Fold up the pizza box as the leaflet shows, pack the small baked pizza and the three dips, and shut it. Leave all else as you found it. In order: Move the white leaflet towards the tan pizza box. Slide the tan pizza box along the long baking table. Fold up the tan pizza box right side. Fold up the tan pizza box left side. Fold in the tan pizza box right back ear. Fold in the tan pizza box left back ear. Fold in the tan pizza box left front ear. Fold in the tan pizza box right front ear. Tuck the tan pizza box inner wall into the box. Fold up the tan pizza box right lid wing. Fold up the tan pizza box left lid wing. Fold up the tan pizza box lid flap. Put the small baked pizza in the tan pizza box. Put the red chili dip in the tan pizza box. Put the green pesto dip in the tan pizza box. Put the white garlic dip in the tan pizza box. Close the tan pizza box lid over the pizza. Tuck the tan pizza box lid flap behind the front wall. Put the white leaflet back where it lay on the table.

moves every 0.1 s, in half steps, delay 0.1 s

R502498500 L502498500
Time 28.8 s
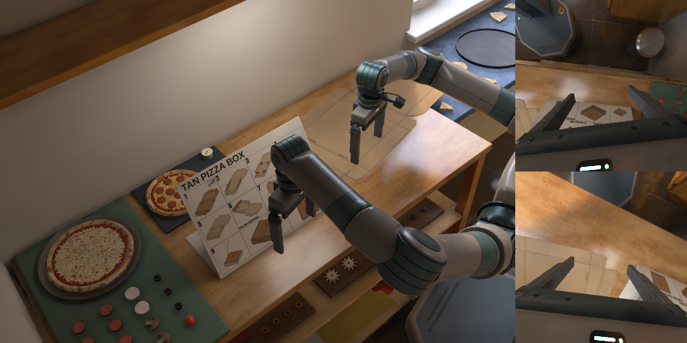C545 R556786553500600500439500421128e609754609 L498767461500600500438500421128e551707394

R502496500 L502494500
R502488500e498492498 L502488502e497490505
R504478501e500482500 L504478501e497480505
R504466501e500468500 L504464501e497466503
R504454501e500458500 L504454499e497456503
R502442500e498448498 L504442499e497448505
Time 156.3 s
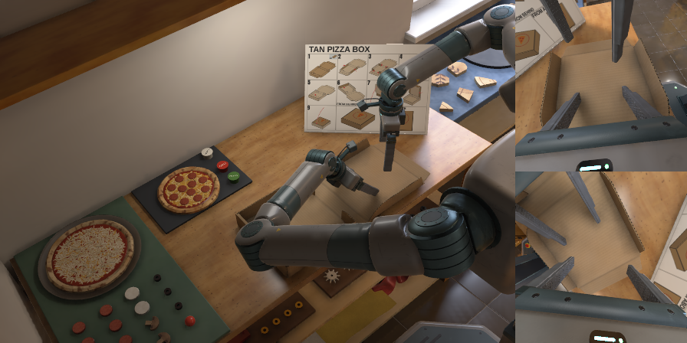C545 R574803561499600496510504599128e652710586 L555816545553576538559500419100e478757446

R518500506498550499500
R518500506498550499500
R516502505500550500500e514500501
R516502505500550500500e516498502
R518504506500550500500
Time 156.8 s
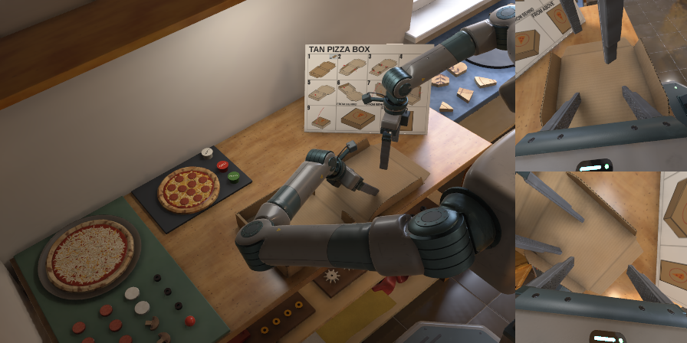C545 R577803562498600496543504590128e656711586 L555816545553576538559500419100e478757446

R517506508500548500500
R517510508500548500500
R518516506500548500500
R521538508500542500500
R521560508500534500500
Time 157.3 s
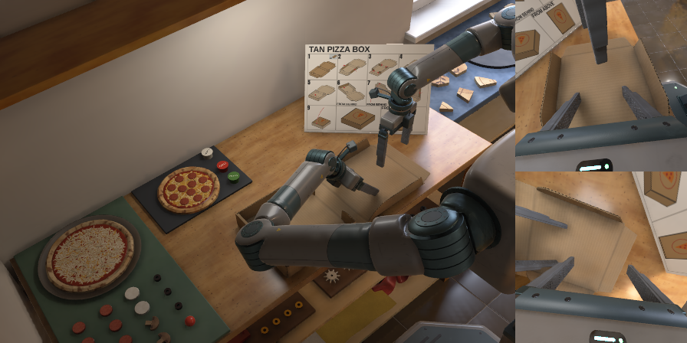C545 R580804563497600497571504571128e660712586 L555816545553576538559500419100e478757446

R515570506500522500500
R508566503e494534498
R502552501
R496536499
R487522490
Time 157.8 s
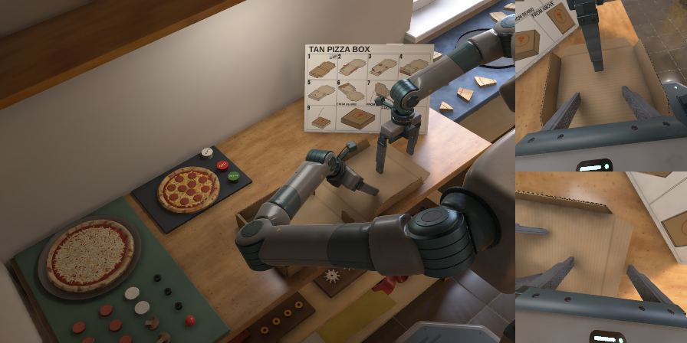C545 R582816564497600498581504559128e661718586 L555816545553576538559500419100e478757446

R478512483
R478504483
R482500487
R486490489
R486480489
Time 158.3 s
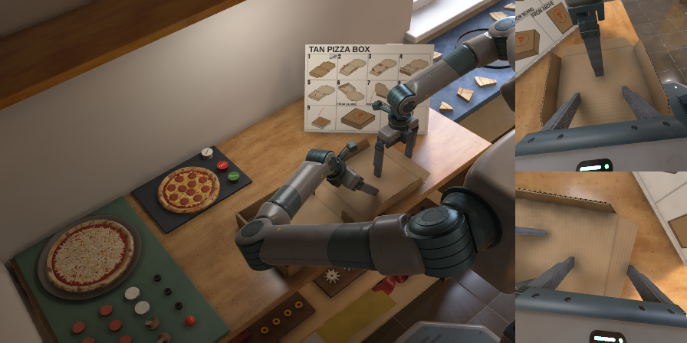C545 R581818563498600499581502558128e658719586 L555816545553576538559500419100e478757446

R482470487
R482466487
R494478495
R508496506
R513518510
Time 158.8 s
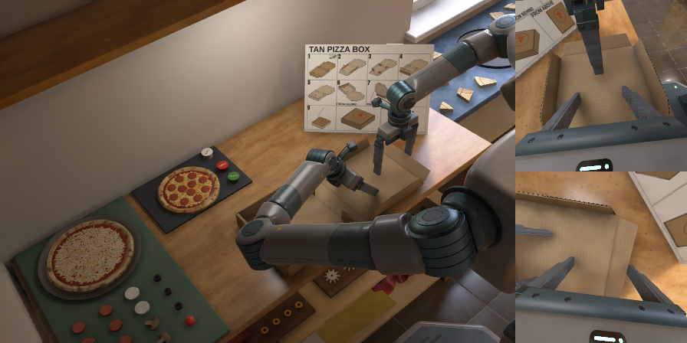C545 R580814563499600499581501558128e658717586 L555816545553576538559500419100e478757446

R510532507
R500530497
R486518489e478510499
R484502488e476500499
R486496489
